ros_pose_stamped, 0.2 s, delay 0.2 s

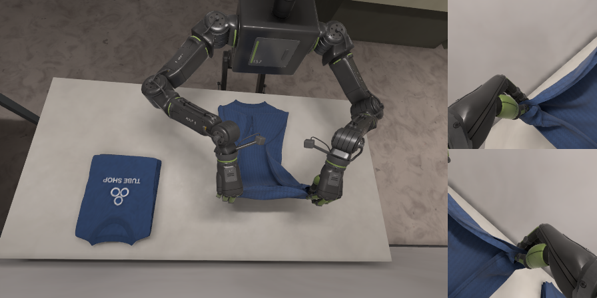R 628 -158 1042, 24 4 -97, 96 15 25, 1, tips 16 36 126, 25 50 126, 2 52 127, -13 47 122, -28 48 109. L 635 113 1041, 23 -5 -97, -95 20 -24, 0, tips 14 -38 125, 21 -53 126, 4 -53 126, -13 -47 122, -28 -49 109. Base. Camera 700 -256 1740, -31 10 -95, 1 100 10
right_pose: {position: {x: 0.6276, y: -0.1580, z: 1.0416}, orientation: {x: 0.644, y: 0.755, z: 0.095, w: 0.080}}
right_gripper: {position: 0.0006}
right_thumb: {thumb_x: 0.0161, thumb_y: 0.0359, thumb_z: 0.1255}
right_index: {index_x: 0.0248, index_y: 0.0505, index_z: 0.1258}
right_middle: {middle_x: 0.0024, middle_y: 0.0525, middle_z: 0.1270}
right_ring: {ring_x: -0.0127, ring_y: 0.0472, ring_z: 0.1217}
right_little: {little_x: -0.0280, little_y: 0.0484, little_z: 0.1091}
left_pose: {position: {x: 0.6355, y: 0.1134, z: 1.0411}, orientation: {x: -0.627, y: 0.770, z: -0.092, w: 0.076}}
left_gripper: {position: 0.0005}
left_thumb: {thumb_x: 0.0141, thumb_y: -0.0378, thumb_z: 0.1250}
left_index: {index_x: 0.0211, index_y: -0.0531, index_z: 0.1265}
left_middle: {middle_x: 0.0039, middle_y: -0.0535, middle_z: 0.1262}
left_ring: {ring_x: -0.0126, ring_y: -0.0474, ring_z: 0.1221}
left_little: {little_x: -0.0280, little_y: -0.0487, little_z: 0.1091}
base: {forward: 0.0000, left: 0.0000, turn_left: 0.000}

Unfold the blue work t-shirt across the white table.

right_pose: {position: {x: 0.6261, y: -0.1574, z: 1.0427}, orientation: {x: 0.643, y: 0.755, z: 0.096, w: 0.080}}
right_gripper: {position: 0.0000}
right_thumb: {thumb_x: 0.0171, thumb_y: 0.0619, thumb_z: 0.1155}
right_index: {index_x: 0.0201, index_y: 0.0372, index_z: 0.1210}
right_middle: {middle_x: 0.0043, middle_y: 0.0435, middle_z: 0.1227}
right_ring: {ring_x: -0.0126, ring_y: 0.0471, ring_z: 0.1216}
right_little: {little_x: -0.0279, little_y: 0.0484, little_z: 0.1091}
left_pose: {position: {x: 0.6341, y: 0.1142, z: 1.0421}, orientation: {x: -0.628, y: 0.769, z: -0.092, w: 0.076}}
left_gripper: {position: 0.0000}
left_thumb: {thumb_x: 0.0175, thumb_y: -0.0618, thumb_z: 0.1153}
left_index: {index_x: 0.0201, index_y: -0.0375, index_z: 0.1203}
left_middle: {middle_x: 0.0047, middle_y: -0.0463, middle_z: 0.1226}
left_ring: {ring_x: -0.0126, ring_y: -0.0481, ring_z: 0.1220}
left_little: {little_x: -0.0279, little_y: -0.0487, little_z: 0.1091}
base: {forward: 0.0165, left: -0.0012, turn_left: -0.002}
